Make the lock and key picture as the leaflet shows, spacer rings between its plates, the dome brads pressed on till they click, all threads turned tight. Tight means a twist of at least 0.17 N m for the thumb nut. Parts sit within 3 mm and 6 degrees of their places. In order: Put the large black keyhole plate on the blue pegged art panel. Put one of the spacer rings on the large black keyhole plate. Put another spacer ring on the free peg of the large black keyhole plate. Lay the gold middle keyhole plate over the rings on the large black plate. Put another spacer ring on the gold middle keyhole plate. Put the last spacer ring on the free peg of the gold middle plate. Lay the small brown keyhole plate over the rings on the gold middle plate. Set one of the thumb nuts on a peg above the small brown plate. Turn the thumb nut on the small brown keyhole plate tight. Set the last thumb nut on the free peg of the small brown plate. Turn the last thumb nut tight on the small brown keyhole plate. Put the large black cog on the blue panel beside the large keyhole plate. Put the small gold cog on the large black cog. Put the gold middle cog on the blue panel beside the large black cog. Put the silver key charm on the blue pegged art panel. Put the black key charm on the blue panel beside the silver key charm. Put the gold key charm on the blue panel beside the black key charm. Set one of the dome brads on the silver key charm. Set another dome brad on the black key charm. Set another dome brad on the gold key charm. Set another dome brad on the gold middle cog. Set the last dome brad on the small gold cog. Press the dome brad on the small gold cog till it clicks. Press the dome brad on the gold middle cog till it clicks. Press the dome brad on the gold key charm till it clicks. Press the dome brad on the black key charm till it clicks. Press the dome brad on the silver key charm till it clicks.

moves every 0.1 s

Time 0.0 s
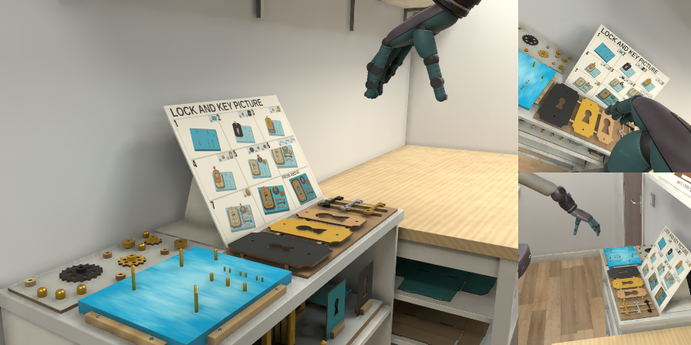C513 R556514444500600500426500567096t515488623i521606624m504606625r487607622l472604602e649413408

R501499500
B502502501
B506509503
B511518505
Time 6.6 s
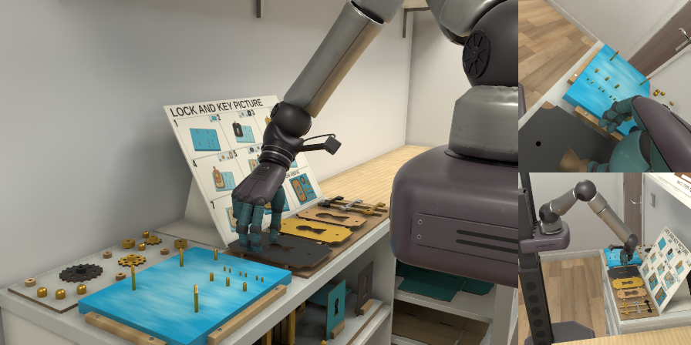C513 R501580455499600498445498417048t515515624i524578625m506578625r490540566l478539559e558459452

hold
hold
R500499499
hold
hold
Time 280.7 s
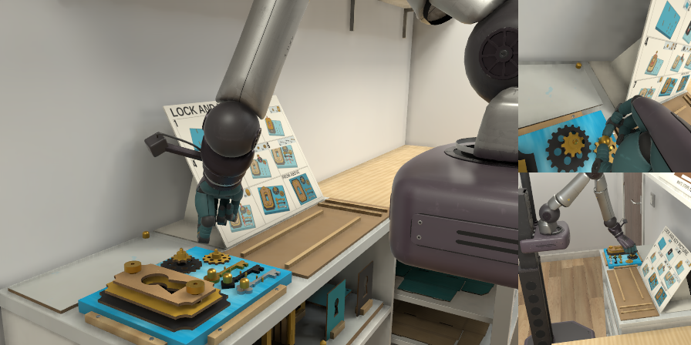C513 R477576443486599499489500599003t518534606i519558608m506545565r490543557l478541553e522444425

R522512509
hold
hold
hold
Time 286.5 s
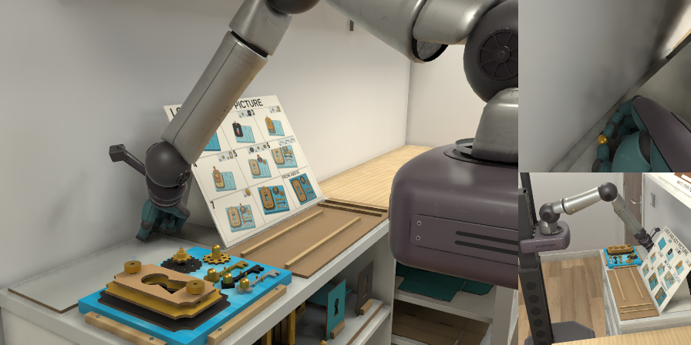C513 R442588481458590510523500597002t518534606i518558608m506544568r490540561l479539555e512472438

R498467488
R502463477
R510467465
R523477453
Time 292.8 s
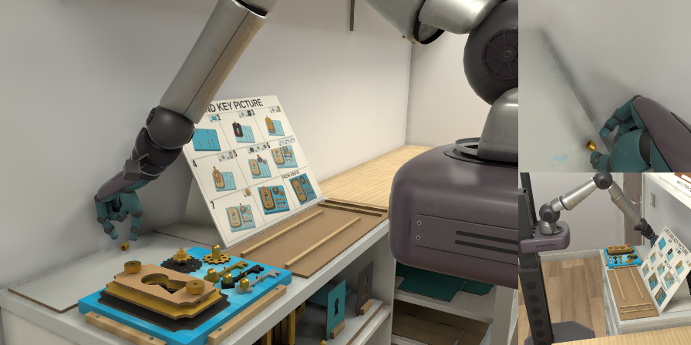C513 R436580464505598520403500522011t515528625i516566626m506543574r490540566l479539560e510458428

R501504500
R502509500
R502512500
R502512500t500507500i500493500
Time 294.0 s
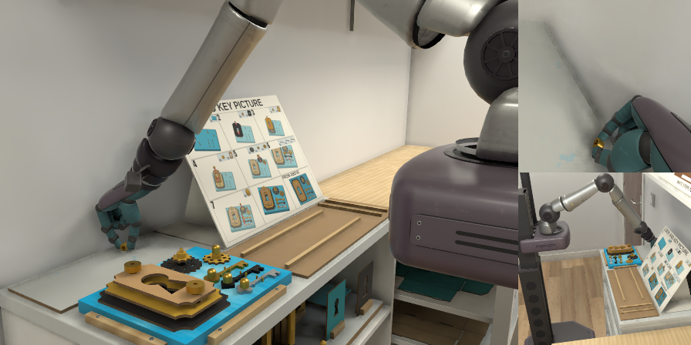C513 R436584464505598520403500522001t515535624i516558626m506543572r490540564l479539558e510462431

Rm500500497r500500497l501501497
R501499499
R501498499m500500497r500500497l500500498
R501497499m500500497l500500498
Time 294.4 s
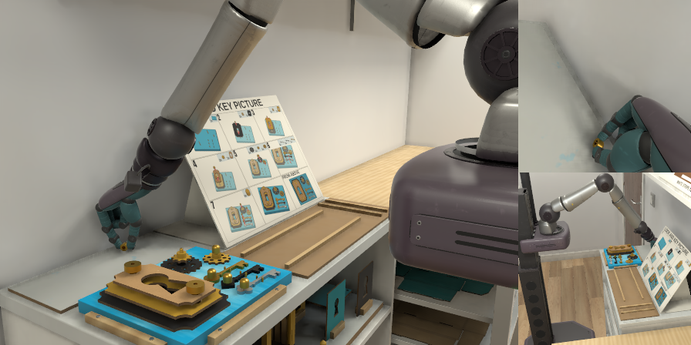C513 R436584464505598520403500522001t515535624i516558626m506544568r490540560l479540554e510462430

R501495499
R500495497501501500500m500501498r500501498l500501499
R500496493503503499500
R498498486507505498500
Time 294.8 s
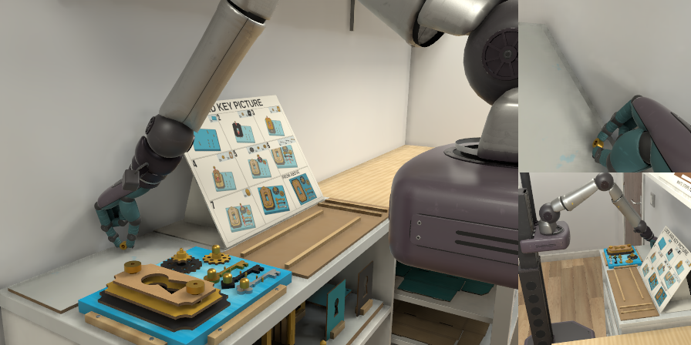C513 R436583463506598521403500524001t515535624i516558626m506545565r490541558l479541553e509460429

R497499480511507497500m500500499r499501499l500501499
R496500474516509495500e454497423
R496501471521511493500e446507398
R495499470524511492500
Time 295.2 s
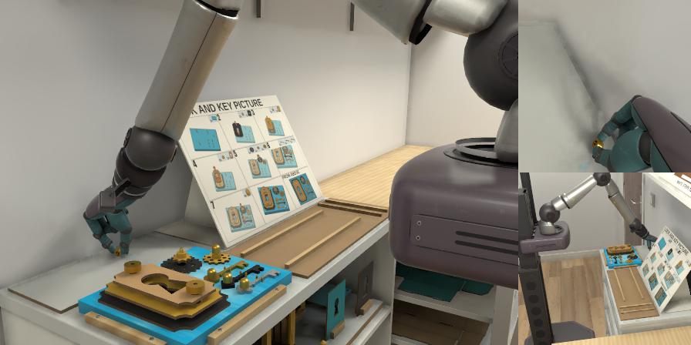C513 R435584456514592536406501533001t515535624i516558626m507544565r490542557l478542552e497459409

R493498471525511492500e458525392
R492497471527510491500e471529416
R492499470529511488500
R492503469530510485500
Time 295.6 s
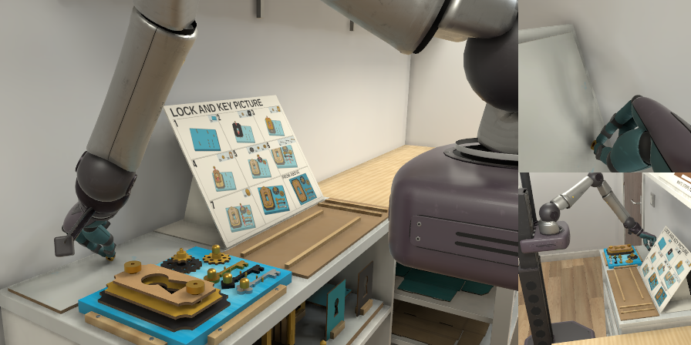C513 R432582448527577558410498543000t515541623i517552624m507544565r490542557l478542552e486467381

R491506469531507483500r500501500
R490507471531504482500
R490507474530502483500t500500501i500500501m500499510r500498509l501498508
R491506479526501485500t500501501i500499501
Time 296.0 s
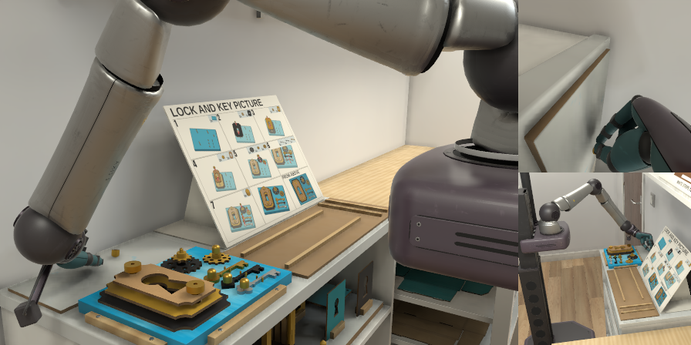C513 R429583440542548577412500547000t515540624i517553625m507543570r490540562l479540556e481481370

R492505482522501488500t500502501r500499507
R494504487517500491500t500501500e497541483
R496503491512500494500t500505498i500494498m500500499r500500499l500500499
R499502495507500496500t501508497i501491497m500500497r500500497l500500497
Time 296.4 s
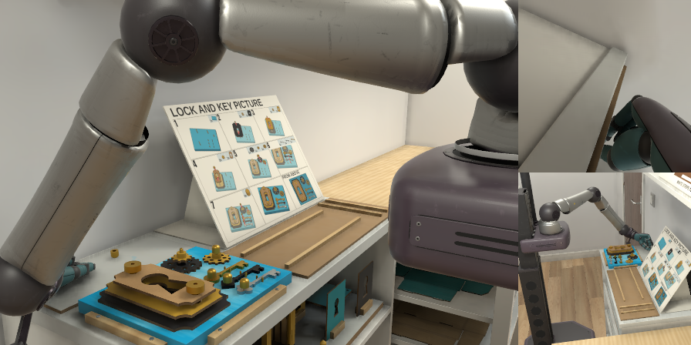C513 R427584436546530584412500548000t515540624i517552626m507543574r490540566l479539560e480495365

Rt501505498i501494498
R501500500t501504499m500500497r500500497l500500497
Rm500500497r500501497
Rm500500497l500501498
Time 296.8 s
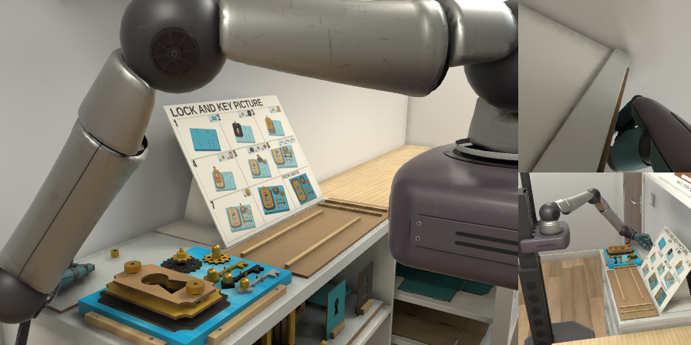C513 R427584436546527584412500548000t515540624i517551625m507543570r490541561l478540556e480497364

Ri500496499
hold
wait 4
Ri501497499
R501495501496501502500t500502498i501498499
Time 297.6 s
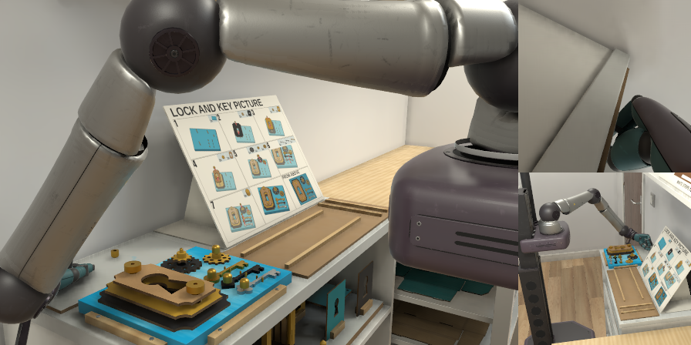C513 R427584436546527584412500548000t515540624i517551625m507543568r490541561l478540555e480497364

R501489503490502506500t500495500i500506501m500500503r500500502l500500502
R502484507485504510500t500488500i498516501m500500505r500499505
R504481511481505512500t500487500i498516500m500500505
R507484518481507512500i498514499r500500502l500500502
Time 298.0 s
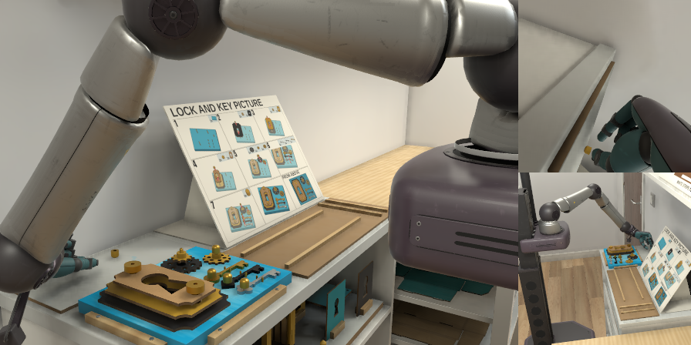C513 R427582437546538580413500550004t515532624i516559627m507543572r490540564l478540557e480488368

R509490527484507510500t500496500r500500501
R513497534487508508500
R514503538491507506500i500501500l501499501e502492527
R515508536493505505500e501498522
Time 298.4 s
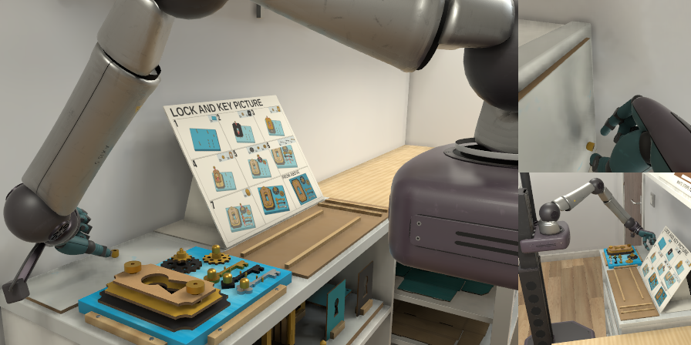C513 R430580446547557567418500557016t515525624i515569626m507543574r490540566l478540558e482479377

R514512530
R511512521l500499501
R507508513t500501500
hold
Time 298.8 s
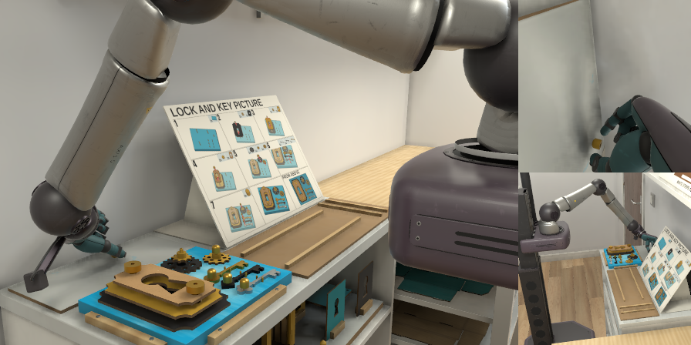C513 R433584454547560564420500559015t515526624i515569626m507543574r490540566l478539560e481480381

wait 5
R502499500
hold
hold
hold
Rt500505500i500496500
